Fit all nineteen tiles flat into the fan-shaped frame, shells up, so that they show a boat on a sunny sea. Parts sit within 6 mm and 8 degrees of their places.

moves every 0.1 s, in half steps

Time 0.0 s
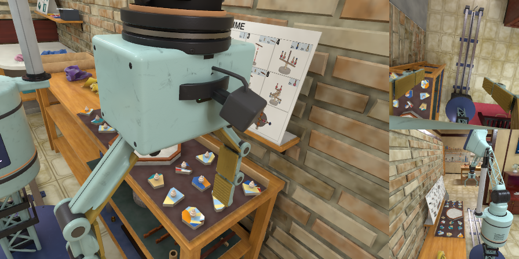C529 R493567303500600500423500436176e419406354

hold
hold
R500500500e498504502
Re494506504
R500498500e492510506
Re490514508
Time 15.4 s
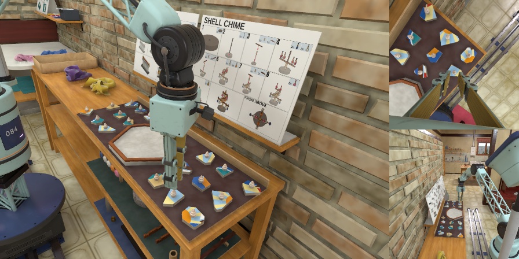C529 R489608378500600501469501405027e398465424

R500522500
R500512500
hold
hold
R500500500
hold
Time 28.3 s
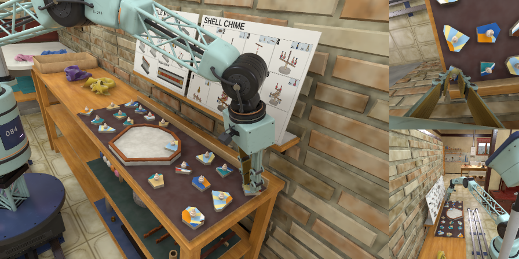C529 R547618391524597510462500592028e421507426

hold
hold
hold
hold
R500490500
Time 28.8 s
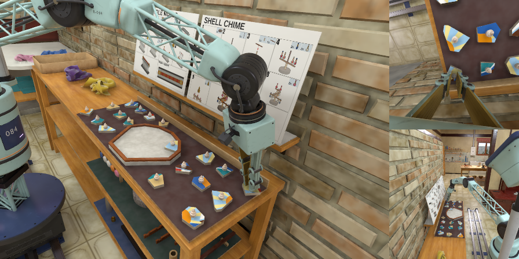C529 R547618391524597510462500592015e421507426

R500472500
R494450502500498500500
R486434508500494500500
R471434514501484502500
R454444520501468502500
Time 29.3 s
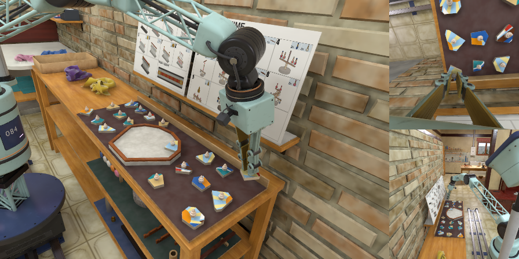C529 R543603393524596512453501588015e418496427

R444466527501450502500
R436482529501436504500
R437496531502426506500
R440502528502420506500
R440500528502418506500
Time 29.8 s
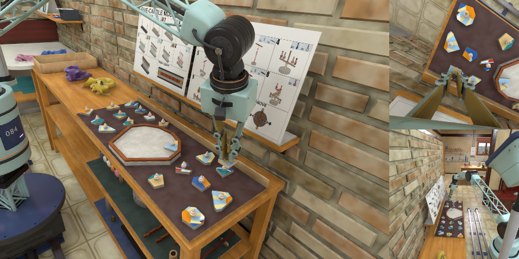C529 R526600401513597523409502542015e412485427

R439500531502416506500
R440502532501416504500
R438502533501414504500
R436500534500412504500
R435500537500410506500
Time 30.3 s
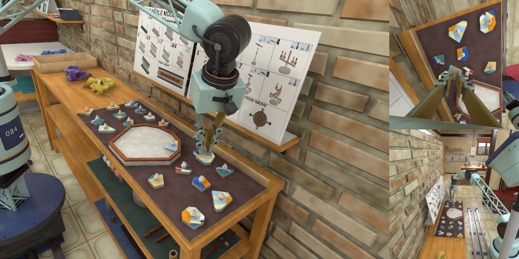C529 R509600410493597524407503462015e412481431

R434502539498406507500
R432502540498408505500
R432500540498410505500
R431500538498422505500
R430502541500438504500
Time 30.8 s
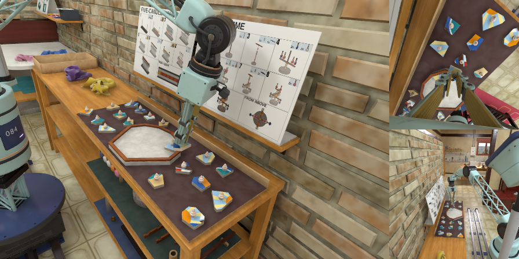C529 R491600421477597510462501407015e409470443

R432512535499458503500
R439526531499476503500
R457534521500488504500
R477532511
R491526506
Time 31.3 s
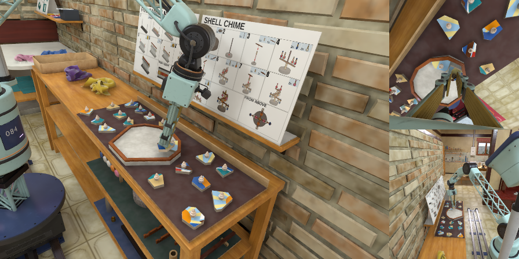C529 R479607427475597505479500402015e405461450

R499518503
R500508500
R500502500
R500500500501500497500
hold
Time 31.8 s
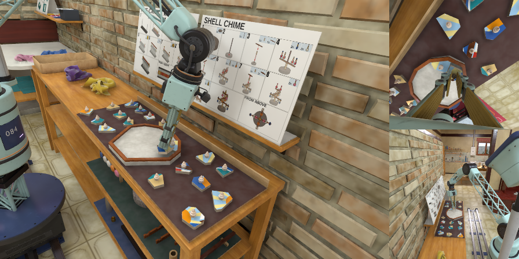C529 R479609427475597506478500402015e406462449

hold
hold
R502502499
R502506499
R502510499
R501510502
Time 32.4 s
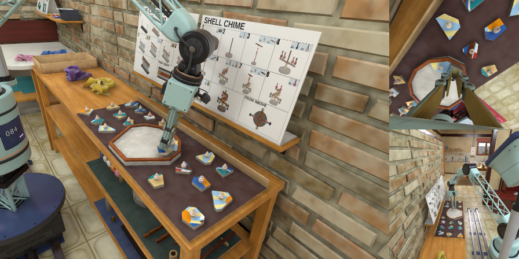C529 R479611427475597506478500402015e406463449

R501510502
R500512500
R501510497
R506508498
R506506498
